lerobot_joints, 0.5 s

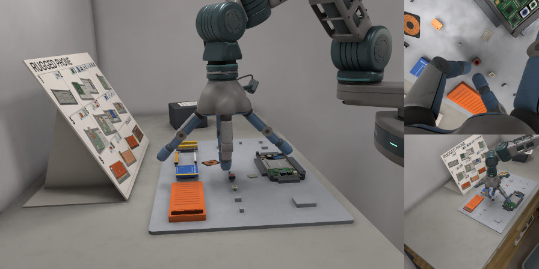R joints 32 -73 39 82 0 60 -56, 545 211 53, 0 -1 -100, -11 99 -1, 10, tips 0 -14 158, 124 0 139, 0 15 157, -123 0 139. Torso joints 535. Camera 524 933 286, 9 -97 -24, -100 -8 -4
{"j1.pos": 32.0, "j2.pos": -73.1, "j3.pos": 38.8, "j4.pos": 81.6, "j5.pos": 0.3, "j6.pos": 59.9, "j7.pos": -55.6, "grip.pos": 6, "thumb_x.pos": 0.0, "thumb_y.pos": -14.4, "thumb_z.pos": 157.6, "index_x.pos": 123.6, "index_y.pos": 0.0, "index_z.pos": 138.5, "middle_x.pos": 0.0, "middle_y.pos": 14.9, "middle_z.pos": 157.5, "ring_x.pos": -123.4, "ring_y.pos": 0.0, "ring_z.pos": 138.7, "t1.pos": 535.0}

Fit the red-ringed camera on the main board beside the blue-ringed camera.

{"j1.pos": 33.2, "j2.pos": -75.4, "j3.pos": 38.3, "j4.pos": 84.6, "j5.pos": 0.3, "j6.pos": 57.4, "j7.pos": -55.0, "grip.pos": 6, "thumb_x.pos": 0.0, "thumb_y.pos": -14.3, "thumb_z.pos": 157.8, "index_x.pos": 122.3, "index_y.pos": 0.0, "index_z.pos": 139.0, "middle_x.pos": 0.0, "middle_y.pos": 14.0, "middle_z.pos": 156.8, "ring_x.pos": -123.6, "ring_y.pos": 0.0, "ring_z.pos": 137.5, "t1.pos": 535.0}
